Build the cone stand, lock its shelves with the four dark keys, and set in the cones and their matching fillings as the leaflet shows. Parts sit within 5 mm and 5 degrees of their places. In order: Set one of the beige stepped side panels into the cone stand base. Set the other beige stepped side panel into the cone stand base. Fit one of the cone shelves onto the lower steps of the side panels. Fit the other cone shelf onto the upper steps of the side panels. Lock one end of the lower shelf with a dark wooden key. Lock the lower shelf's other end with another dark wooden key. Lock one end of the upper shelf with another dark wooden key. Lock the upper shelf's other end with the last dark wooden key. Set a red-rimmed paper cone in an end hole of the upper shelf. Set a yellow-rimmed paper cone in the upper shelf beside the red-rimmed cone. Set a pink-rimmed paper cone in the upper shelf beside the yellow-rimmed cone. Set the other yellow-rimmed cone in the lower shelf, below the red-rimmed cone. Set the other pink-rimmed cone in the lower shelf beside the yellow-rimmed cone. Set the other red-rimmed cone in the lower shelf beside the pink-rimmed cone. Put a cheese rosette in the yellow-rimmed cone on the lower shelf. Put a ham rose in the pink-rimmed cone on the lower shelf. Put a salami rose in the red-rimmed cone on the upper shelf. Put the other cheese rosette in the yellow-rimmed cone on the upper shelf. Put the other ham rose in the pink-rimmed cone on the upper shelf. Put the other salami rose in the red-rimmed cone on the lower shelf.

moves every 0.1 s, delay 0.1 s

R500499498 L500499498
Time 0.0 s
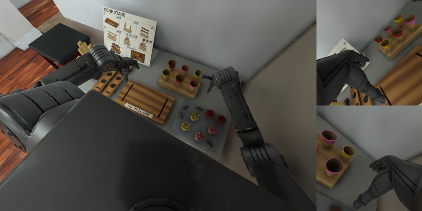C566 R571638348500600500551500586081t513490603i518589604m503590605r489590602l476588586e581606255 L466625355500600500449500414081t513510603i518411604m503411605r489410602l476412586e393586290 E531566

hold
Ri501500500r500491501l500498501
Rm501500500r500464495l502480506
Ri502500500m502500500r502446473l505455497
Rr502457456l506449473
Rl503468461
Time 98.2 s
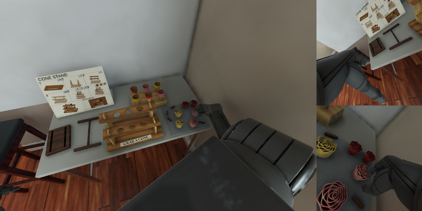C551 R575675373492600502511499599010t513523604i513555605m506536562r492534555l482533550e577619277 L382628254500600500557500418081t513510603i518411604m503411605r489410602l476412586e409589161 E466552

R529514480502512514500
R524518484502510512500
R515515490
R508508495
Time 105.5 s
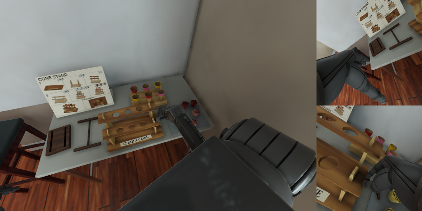C551 R501659356477597494473500596000t513532604i513550605m506538552r491535547l482535543e558626275 L382628254500600500557500418081t513510603i518411604m503411605r489410602l476412586e410589161 E466552

Rt503510497r500501500
hold
R500500499
R496500498500501500500e498500500
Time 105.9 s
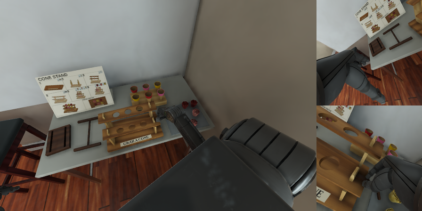C551 R500659356477597494473500596000t513532604i514550605m506538552r491536547l482535543e558626275 L382628254500600500557500418081t513510603i518411604m503411605r489410602l476412586e410589161 E466552

R491500496500502500500e497500501
R486500495500502500500e497500502
R486500495e498501503
R492501497e500500503
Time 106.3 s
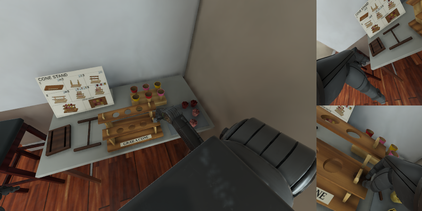C551 R496659355477597494475500597000t513532604i514549605m506538552r491536547l482535543e557626275 L382628254500600500557500418081t513510603i518411604m503411605r489410602l476412586e410589161 E466552

R499501499t501508497i501493498
R503500500t500503499i500498499
Rt500499500i500501500
Rt500499500i500501500
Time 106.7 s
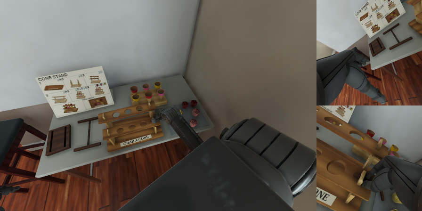C551 R496659355477597494475500597001t513531604i513551605m506538552r491536547l482535543e558626276 L382628254500600500557500418081t513510603i518411604m503411605r489410602l476412586e410589161 E466552

Rt500498500i500501500
R501500500t500497500i500502500
R501500500t500493500i500505500m500500501r500499501l500500501
Rt500492500m500499505r500498503
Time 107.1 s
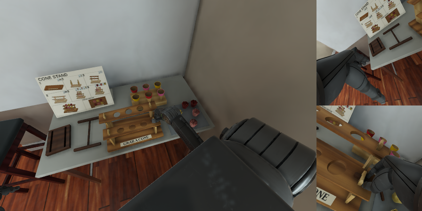C551 R496660355477597494475500597005t513528604i513553605m506538553r492536547l482535543e558626276 L382628254500600500557500418081t513510603i518411604m503411605r489410602l476412586e410589161 E466552

Rt500493500m500499507r500499505l500499503
Rt500494500i499500500m500499506r500499504l501497504
Rm499500505l501498505
Rm500500502r500500502
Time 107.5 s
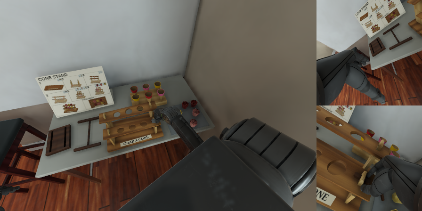C551 R496660355477597494475500597013t513520604i513556605m505536561r492534552l482532548e558626276 L382628254500600500557500418081t513510603i518411604m503411605r489410602l476412586e410589161 E466552

Rt500499500m500500502r500500502
Rl500500501
Rt499501501i500500501r500500502l500500501
hold
R502497500t499502500
R506486502500499501500t500502500
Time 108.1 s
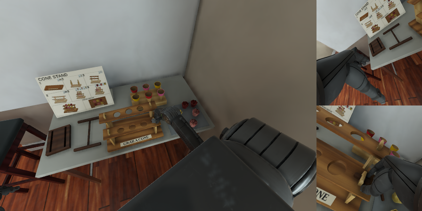C551 R496659355477597494475500597012t512521605i513556606m506536562r492534555l482532550e558626276 L382628254500600500557500418081t513510603i518411604m503411605r489410602l476412586e410589161 E466552

R513473505499499503500t500503500i500499500
R529468511498497505500
R542475516498496508500
R542502516498496508500
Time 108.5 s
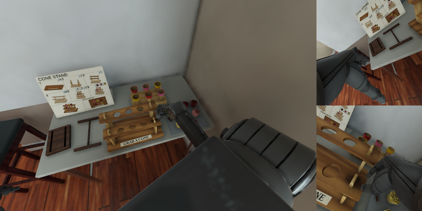C551 R506650359471595492471500596009t512524605i513555606m506536562r492534555l482532550e566623279 L382628254500600500557500418081t513510603i518411604m503411605r489410602l476412586e410589161 E466552

R533526513498497508500
R519530507
R509518503
hold
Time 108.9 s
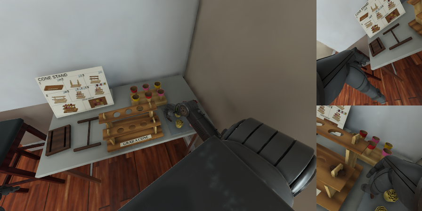C551 R512658361466594489469500595009t512524605i513555606m506536562r492534555l482532550e571621279 L382628254500600500557500418081t513510603i518411604m503411605r489410602l476412586e409589161 E466552

hold
hold
B500499501
B503492506
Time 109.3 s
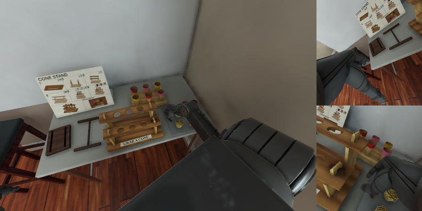C551 R512658362466594490469500595009t512524605i513555606m506536562r492534555l482532550e571621279 L382628254500600500557500418081t513510603i518411604m503411605r489410602l476412586e410589161 E466552

B509478517
B515464528
B519454536
B521449539
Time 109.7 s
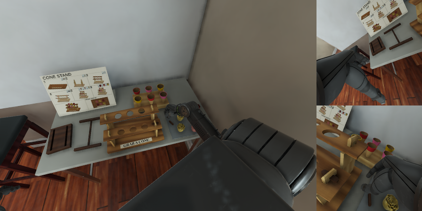C551 R513658362466594490470500595009t512524605i513555606m506536562r492534555l482532550e571621277 L383628255500600500557500418081t513510603i518411604m503411605r489410602l476412586e407590161 E466552

B520451537
B517459531
B512472522
B505487511
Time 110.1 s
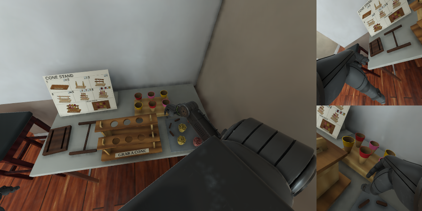C552 R511659361466593489469500595009t512524605i513555606m506536562r492534555l482532550e569621277 L381627253500600499557500418081t513510603i518411604m503411605r489410602l476412586e408589159 E466552

hold
hold
hold
hold
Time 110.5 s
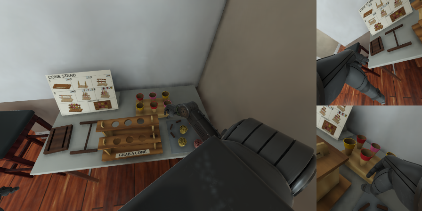C551 R512658362467594490469500595009t512524605i513555606m506536562r492534555l482532550e572621280 L382628254500600500557500418081t513510603i518411604m503411605r489410602l476412586e410590162 E466552

hold
hold
hold
hold
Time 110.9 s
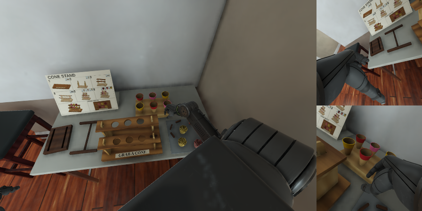C552 R512658361466594489469500595009t512524605i513555606m506536562r492534555l482532550e571621279 L382628254500600500557500418081t513510603i518411604m503411605r489410602l476412586e409589160 E466552

R513507503499498503500
R527517509498497506500
R542528516497496509500
R550533520496495510500
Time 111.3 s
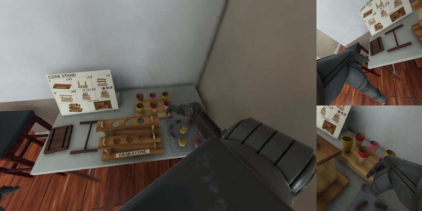C551 R521665365460591485465500594009t512524605i513555606m506536562r492534555l482532550e576619281 L382628254500600500557500418081t513510603i518411604m503411605r489410602l476412586e410589161 E466552

R553535521496495511500e512489523
R550535520496495510500
R541533515497496509500
R530530511498497507500
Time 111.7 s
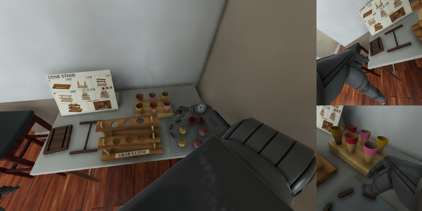C551 R536677371451584478460500592009t512524605i513555606m506536562r492534555l482532550e578616290 L382628254500600500557500418081t513510603i518411604m503411605r489410602l476412586e409589161 E466552

R518521506499498504500
hold
hold
hold
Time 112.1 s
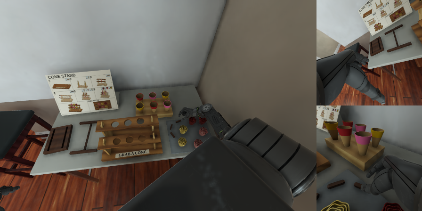C551 R539681372449583477459500591009t512524605i513555606m506536562r492534555l482532550e575616294 L382628254500600500557500418081t513510603i518411604m503411605r489410602l476412586e409589161 E466552

hold
hold
R500511499
R500522500
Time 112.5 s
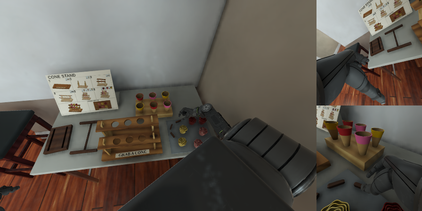C551 R539682372449583477459500591009t512524605i513555606m506536562r492534555l482532550e574616295 L382628254500600500557500418081t513510603i518411604m503411605r489410602l476412586e409589161 E466552

R500526500500500501500
R500522499t500504500i500495500
R500513499t500506500i501493500
Rt500506500i501493500
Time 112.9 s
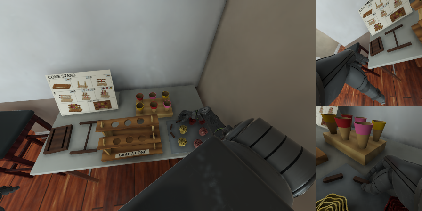C551 R539689372448582477459500591003t513527605i513550606m506536562r492534555l482532550e569617299 L382628254500600500557500418081t513510603i518411604m503411605r489410602l476412586e410589161 E466552

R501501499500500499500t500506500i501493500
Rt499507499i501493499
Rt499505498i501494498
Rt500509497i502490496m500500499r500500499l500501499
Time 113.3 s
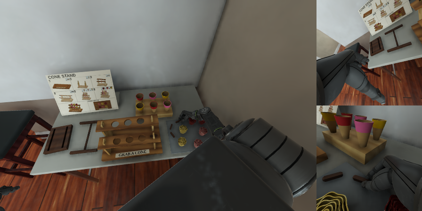C551 R539689372449583477459500591000t514529605i514548606m506536562r492534555l482532550e569617299 L382628254500600500557500418081t513510603i518411604m503411605r489410602l476412586e409589161 E466552

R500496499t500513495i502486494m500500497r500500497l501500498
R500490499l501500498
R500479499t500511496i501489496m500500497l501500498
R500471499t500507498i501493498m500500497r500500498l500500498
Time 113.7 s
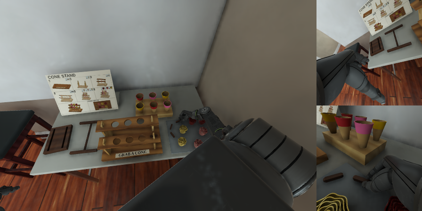C551 R539685372449583477459500591000t513529605i513547606m506536558r492534552l483533547e571616297 L382628254500600500557500418081t513510603i518411604m503411605r489410602l476412586e409589161 E466552

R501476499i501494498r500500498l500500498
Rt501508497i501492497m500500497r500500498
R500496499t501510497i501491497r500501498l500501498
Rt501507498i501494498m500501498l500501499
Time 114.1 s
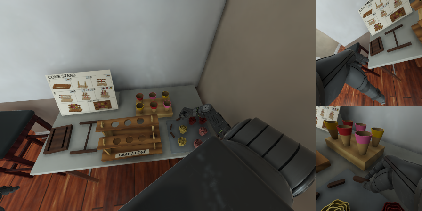C551 R539681372449583477459500591000t513529605i513547606m506536556r492534550l482533545e575616295 L382628254500600500557500418081t513510603i518411604m503411605r489410602l476412586e409589161 E466552

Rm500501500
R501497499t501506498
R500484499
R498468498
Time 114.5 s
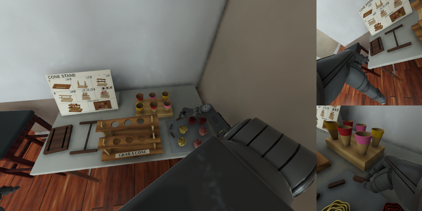C551 R539678372449583477459500591001t513529605i513548606m506537555r492535549l482534545e575616294 L382628254500600500557500418081t513510603i518411604m503411605r489410602l476412586e409589161 E466552

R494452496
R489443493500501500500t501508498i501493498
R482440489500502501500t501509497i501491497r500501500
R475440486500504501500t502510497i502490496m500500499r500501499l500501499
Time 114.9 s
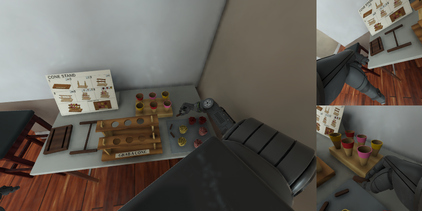C551 R535659370449583478461500592000t513530604i513548606m506537555r492535549l482534545e584612289 L382628254500600500557500418081t513510603i518411604m503411605r489410602l476412586e409589161 E466552

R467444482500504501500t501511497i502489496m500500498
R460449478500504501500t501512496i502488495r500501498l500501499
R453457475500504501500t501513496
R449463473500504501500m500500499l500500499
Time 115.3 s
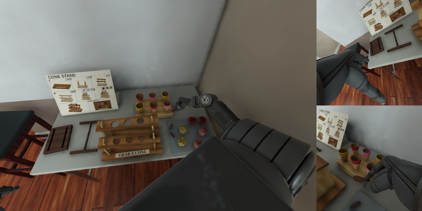C551 R523644364448583481465500594000t513530605i513547605m506538554r492536548l482535544e587610284 L382628254500600500557500418081t513510603i518411604m503411605r489410602l476412586e409589161 E466552

R445470472500504501500
R444475471500504501500
R442482470500504501500
R441486470500504501500
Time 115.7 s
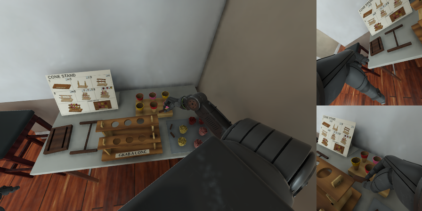C551 R501635353447583484470500595000t513530605i513547605m506538553r492536547l482535543e580616282 L382628254500600500557500418081t513510603i518411604m503411605r489410602l476412586e409589161 E466552

R440490469500504501500
R440493469500504501500
R441496469500504501500
R441498469500504501500
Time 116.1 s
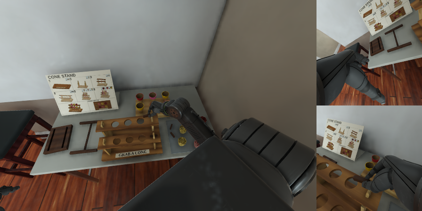C551 R480632343446583486475500597000t513530605i513547605m506538553r492536547l482535543e565623280 L382628254500600500557500418081t513510603i518411604m503411605r489410602l476412586e410589161 E466552

R440501469500504500500e455512493
R440505469500504500500e465506504
R442510470500504500500t502511496i502489496e474503514
R444516471500504501500t502513496i502487496e476501518
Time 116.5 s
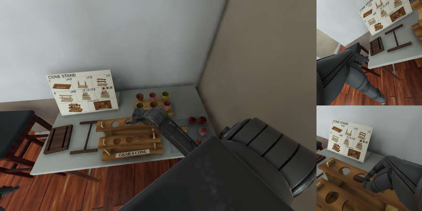C551 R459635332446583489480500598000t514530605i513548605m506538553r492536547l482535543e552627279 L382628254500600500557500418081t513510603i518411604m503411605r489410602l476412586e410589161 E466552

R447524472500504501500e477500519
R451532474500504501500t501512496i502487495e478498519
R460540478500504500500e483496521
R470545483500503500500e488496521
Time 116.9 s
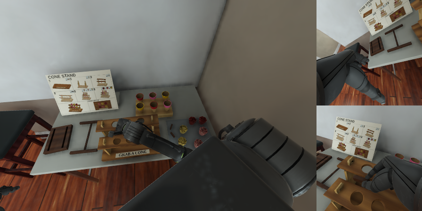C551 R444644324445583492485499599000t514530605i513547606m506538553r492536547l482535543e544626286 L382628254500600500557500418081t513510603i518411604m503411605r489410602l476412586e410589161 E466552

R483546490e493497514
R493542495e497499505
R499528498
R501514499
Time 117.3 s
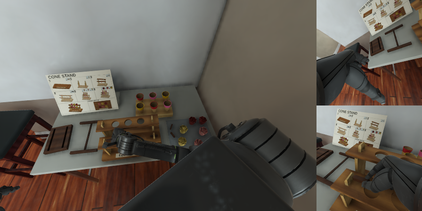C551 R439659321445583493486499599000t514530605i513547606m506538553r492536547l482535543e542626288 L382628254500600500557500418081t513510603i518411604m503411605r489410602l476412586e410589161 E466552

Rt501511496i502489496
Rt501507498i501493498
Rt501506498i501494498m500500501r500500501l500500501
Rm500500502r500499502
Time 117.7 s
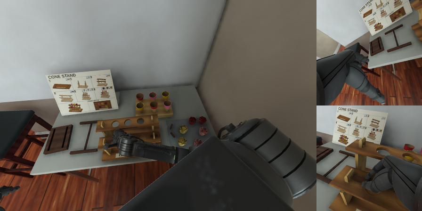C551 R439659321445583493486500599001t514530605i513548606m506538553r492536547l482535543e542626289 L382628254500600500557500418081t513510603i518411604m503411605r489410602l476412586e410589161 E466552

Rl501499502
Rm500500502
R502500501
hold
hold
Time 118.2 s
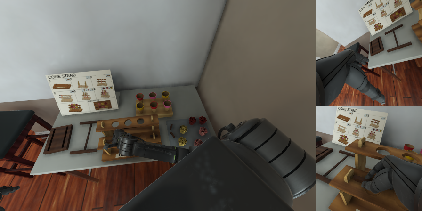C551 R439659322445583493486500599001t514529605i513548606m506537556r492535549l482534545e542626289 L382628254500600500557500418081t513510603i518411604m503411605r489410602l476412586e410589161 E466552

R502499500
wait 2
R499500498502502501500
R498501497505503502500
R498501497
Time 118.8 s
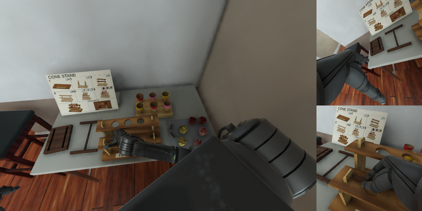C551 R439659322444583494487498599001t514529605i513548606m506537556r492535549l482534545e541626287 L382628254500600500557500418081t513510603i518411604m503411605r489410602l476412586e410589161 E466552

R498500497
R494500498
R490500498
hold
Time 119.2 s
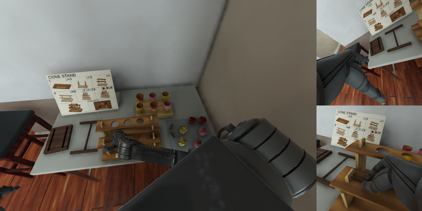C551 R437660321443582498489495599001t514530604i513548606m506537556r492535549l482534545e539626286 L382628254500600500557500418081t513510603i518411604m503411605r489410602l476412586e410589161 E466552

R495500499
Rt499506499
Rt499507498i501492497
Rt500508498i502491497m500500499
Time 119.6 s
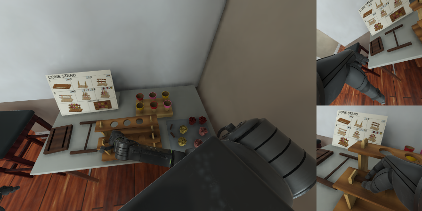C551 R435660321443582498489495599000t514530605i513548606m506537556r492535549l482534545e538626286 L382628254500600500557500418081t513510603i518411604m503411605r489410602l476412586e410589161 E466552

Rt501509497i502489496r499501499l500501499
Rt501511497i502488496m500500498r499501498
Rt501512496i502487495
R497500499500501500500m500500498l500501499
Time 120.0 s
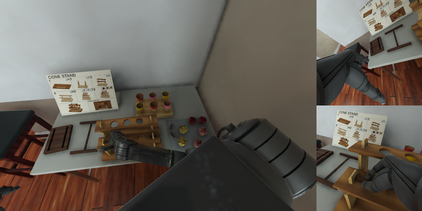C551 R435660321443582497489495599000t514530605i514548606m506538554r491536548l482535544e538626286 L382628254500600500557500418081t513510603i518411604m503411605r489410602l476412586e410589161 E466552

R492501498500503500500
R488500497
R486500497500502500500t500511496i501488495r500500499
R490500498t500512496i502487495
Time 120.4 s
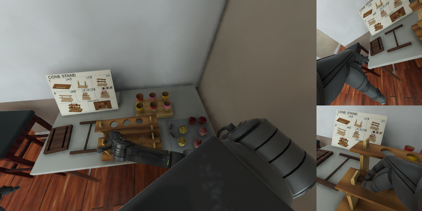C551 R432660320443582499491495599000t514530605i514548606m506538553r491536547l482535543e533626284 L382628254500600500557500418081t513510603i518411604m503411605r489410602l476412586e410589161 E466552

R497500499t500510497i502489496
Rt500505499i501494499
Rt501500500i499500500r500500501
R503500500t500499500i500501500
